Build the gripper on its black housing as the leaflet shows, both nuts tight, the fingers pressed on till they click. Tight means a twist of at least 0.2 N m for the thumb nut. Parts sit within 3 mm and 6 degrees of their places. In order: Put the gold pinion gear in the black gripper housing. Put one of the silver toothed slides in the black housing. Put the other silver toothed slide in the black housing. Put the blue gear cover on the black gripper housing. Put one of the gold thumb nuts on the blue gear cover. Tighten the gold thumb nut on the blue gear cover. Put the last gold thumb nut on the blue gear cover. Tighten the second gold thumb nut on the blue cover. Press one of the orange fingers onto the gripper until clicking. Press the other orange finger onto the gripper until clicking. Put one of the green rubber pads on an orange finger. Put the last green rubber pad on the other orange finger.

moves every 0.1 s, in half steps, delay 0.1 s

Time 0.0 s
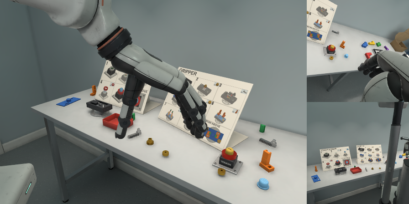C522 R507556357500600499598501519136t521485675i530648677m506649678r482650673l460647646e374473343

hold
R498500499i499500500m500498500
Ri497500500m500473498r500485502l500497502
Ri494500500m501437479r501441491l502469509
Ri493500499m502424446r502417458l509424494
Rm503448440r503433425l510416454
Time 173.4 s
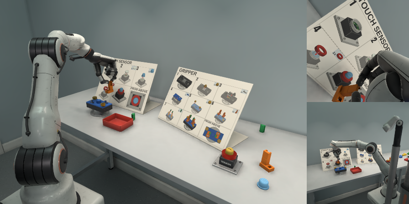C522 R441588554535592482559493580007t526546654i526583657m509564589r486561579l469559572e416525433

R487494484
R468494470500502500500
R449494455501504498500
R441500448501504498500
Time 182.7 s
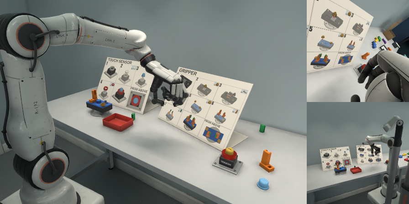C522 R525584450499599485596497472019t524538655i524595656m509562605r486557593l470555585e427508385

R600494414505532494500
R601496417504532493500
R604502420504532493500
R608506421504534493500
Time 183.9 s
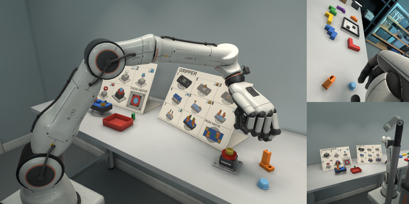C522 R594598410500600495550496414019t524538655i524595656m509562605r486557593l470555585e476528401

R567542498499520494500
R546530502501514496500
R524516502500506497500
hold
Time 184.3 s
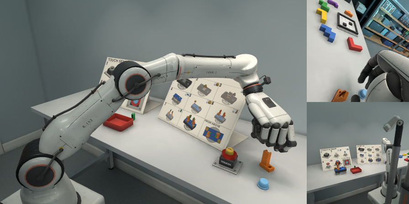C522 R605606410501600495540495409019t524538655i524595656m509562605r486557593l470555585e489542405

R499498502500500497500
hold
hold
R499504507500502500500
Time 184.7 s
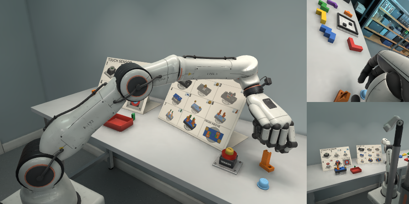C522 R605606410502600495540495409019t524538655i524595656m509562605r486557593l470555585e489542405

R503514518500504500500
R505524519501506498500
R501530511501506498500
R499526502
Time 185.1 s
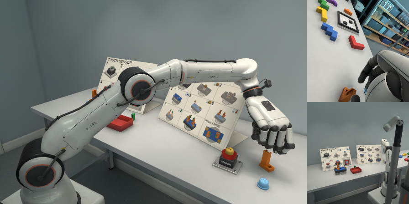C522 R606611413502600495536495407019t524538655i524595656m509562605r486557593l470555585e492547407

R497522500
R497512500
hold
hold
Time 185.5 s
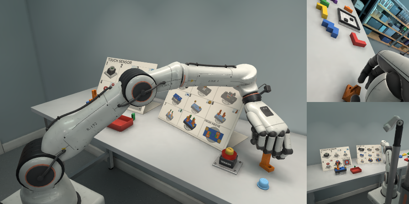C522 R606614414502600495536495407019t524538655i524595656m509562605r486557593l470555585e492547407

R498496499
hold
hold
R496496499
hold
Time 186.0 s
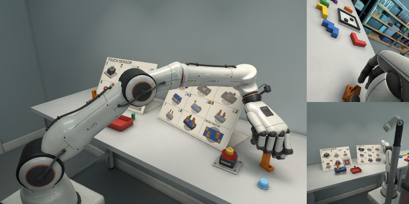C522 R606614414502600495536495407019t524538655i524595656m509562605r486557593l470555585e492547407

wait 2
Rt500503500i500497500
Rt500505500i500495500
hold
Ri501495500
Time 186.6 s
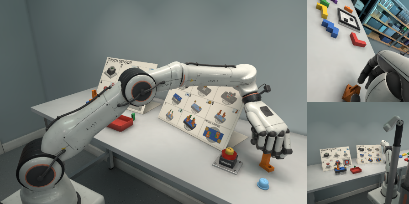C522 R606614414502600495536495407013t525542655i524591656m509562605r486557593l470555585e491547407

Rt500501500i501495500
Rt500501500i501495500
Rt500503500i500495500
Rt500504500i500495500
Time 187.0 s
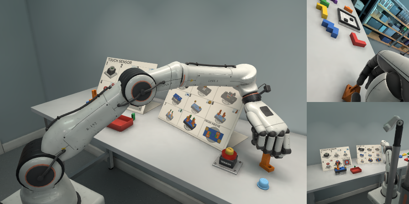C522 R606614414502600495536495407009t525544655i526586657m509562605r486557593l470555585e491547407

Rt500504500i500495500
Rt500502498i500497498
Rt500502498m500500497r500501498l501500498
Rt500505498i501495498m500500496r500501497l501501497
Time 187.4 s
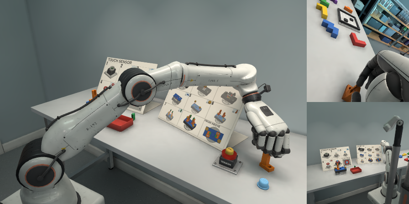C522 R606614414502600495536495407006t524546654i525583656m509562605r486557593l470555584e491547407

R498496499m500500496r500501496
R498488499l500500498
R498478499500502500500
R496462499i501495497m500500498r499500498l500500498
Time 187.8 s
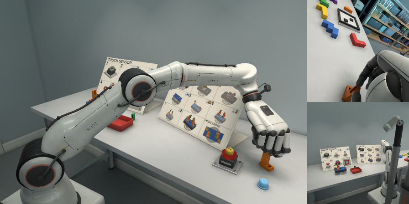C522 R606612413502600495536495407006t524546655i526583657m509562601r486558589l470556581e492547407

R496454499
R497468500
R498488499
Rt501506498i501494497m500500499r500501499l501501499
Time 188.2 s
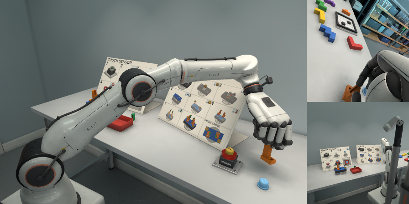C522 R606606414502600495535495407006t524546655i526583657m509562599r486558588l469556580e492547407

Rt501507498i501493497m500500498
R494490501
R485466503500496500500t501509497i501491496m500500498r500500498l500500499
R471440510500492500500
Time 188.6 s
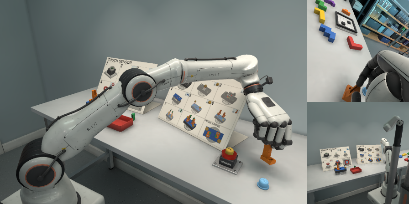C522 R605604414502600495536495407005t524546655i525583657m509562597r486559586l470557579e491545407

R448416522500486500500t501510496i502490495m500500498l500500498
R428408533500480500500
R412418543498474499500t501511495i502489494m500501498r500501498
R404440550500470500500
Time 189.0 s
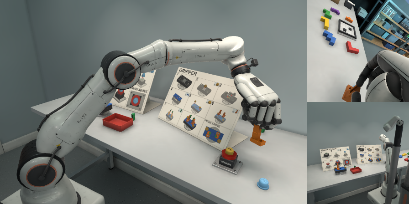C522 R591586421504600495550494413005t524546655i525583657m509562595r486559585l469557577e475528405

R397456560500468500500t501512495i502488494m500500498r500501498l501501498
R392466564500468500500t501513494i502487493
R391478568500466503500
R393484569500466503500t502514494i503486493m500501499r500501498l500500499
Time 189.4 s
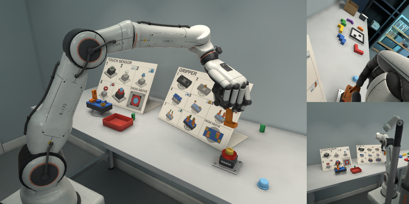C522 R569578435505600496570494429005t524546655i525583657m509562593r486559583l470558575e452515400

R391492571502466501500
R391496571502466501500t502516493i503485492m500501498l500501499
R391498571503466503500
R394500570502466504500t501517492i502484491m500500498r499501498l500501499
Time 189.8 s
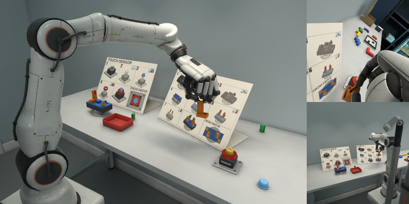C522 R546578452506600497586493449006t525546655i526583657m509564591r486560581l469559574e436509393

R393500572502464504500
R393502575502464504500
R393502575503466503500
R393502575503466503500
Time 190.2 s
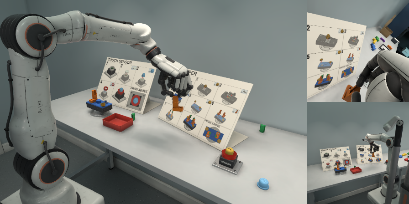C522 R522578468506600499596494474006t525546655i525583657m509564590r485561580l468560573e427508387

R396502572502464504500
R394502573502464504500
R394502573503464503500
R394500573503464503500
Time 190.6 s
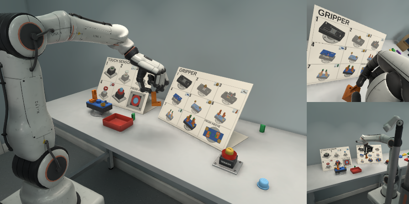C522 R499579485506600500600494501006t525546655i525583657m509564590r485561580l468560573e424507383

R394502573502464504500
R393502575502462504500
R396504575502462504500
R396504572502462504500
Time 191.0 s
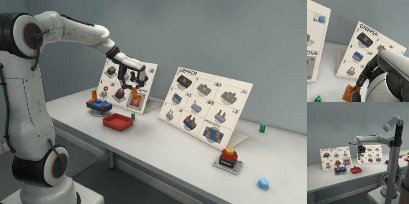C522 R476580501505600501596494528006t525546655i525583657m509564590r485561580l468560573e424507384

R394508573502460504500
R397510573503460503500
R396518575503458505500
R398524572503456505500
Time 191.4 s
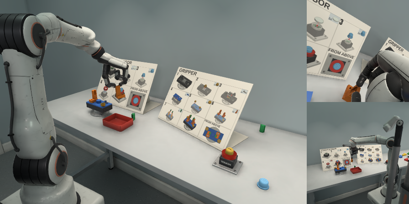C522 R453583517504600502583496556006t525546655i525583657m509564590r485561580l468560573e423508390

R415526562503462503500
R429528553503468503500
R451524537505476504500
R469516524505482504500
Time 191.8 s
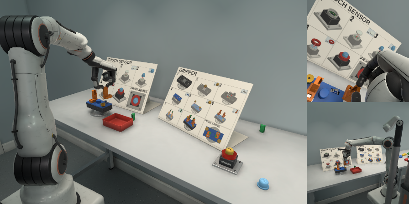C522 R436589529503600503567496574006t525546655i525583657m509564590r485561580l468560573e422509396

R487506513
hold
R503498500502500501500
hold
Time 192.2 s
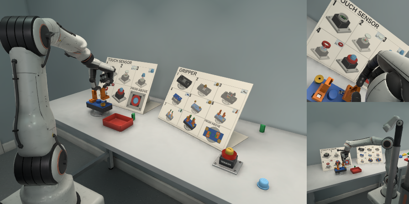C522 R434590530502600504564496577006t525546655i525583657m509564590r485561580l468560573e422509397

hold
R498500499500498503500
R494502501499496504500
R496504499499496504500
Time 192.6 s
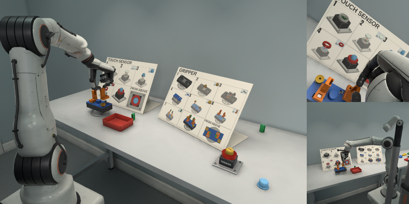C522 R434591531500600504563497578006t525546655i525583657m509564590r485561580l468560573e422509397

R498506499499496504500
R500508500
R500508500
R500508497
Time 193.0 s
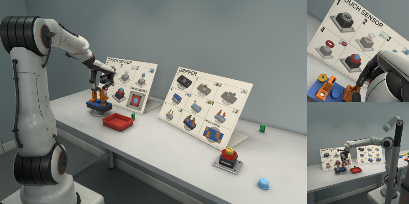C522 R433593531498600503561499579006t525546655i525583657m509564590r485561580l468560573e422509398

R501506496
R503506497
R501506498
R501508498
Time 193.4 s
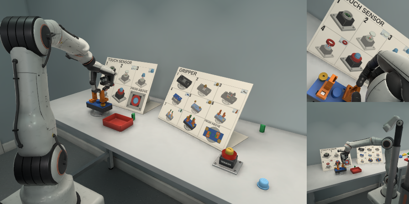C522 R433595531498600503561499579006t525546655i525583657m509564590r485561580l468560573e422509398

R501508498
R501508498
R500506497
hold
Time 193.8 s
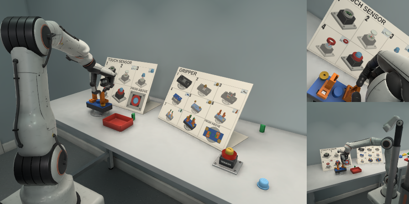C522 R433597531498600503561499579006t524546655i525583657m509564590r485561580l468560573e422509398

R501498498
hold
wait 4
R501504498t502519491i504482490l501500499
R501512498t503523488i505478487
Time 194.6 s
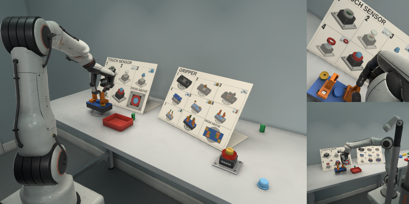C522 R433597531498600503561499579006t524546655i525583657m509564590r485561580l468560573e422509398

R503518500
R503526503t502524488
R503530503m500501499
R506532502
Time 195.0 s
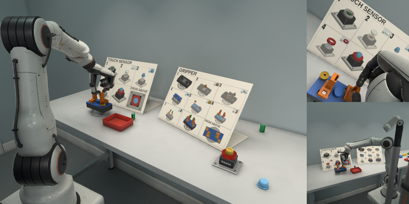C522 R433597531498600504561498579007t525545654i526582656m509564590r485561579l469560572e422509399

R504534501
hold
hold
R503518500
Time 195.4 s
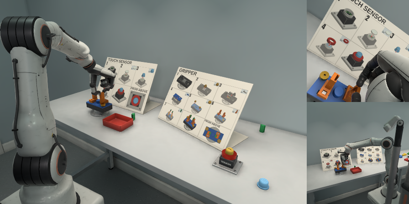C522 R433598531498600504561498579008t525544654i526582656m509565589r485561579l469560572e422509399

R501506498
R500496497
R500488497
hold
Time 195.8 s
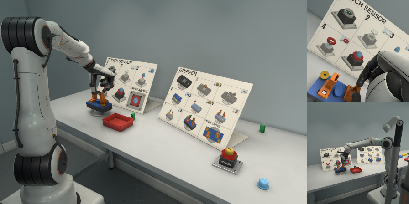C522 R433597531498600503561499579007t525546655i525583657m509565589r485561579l469560572e422509398

hold
R500498497
Ri505477486
hold
hold
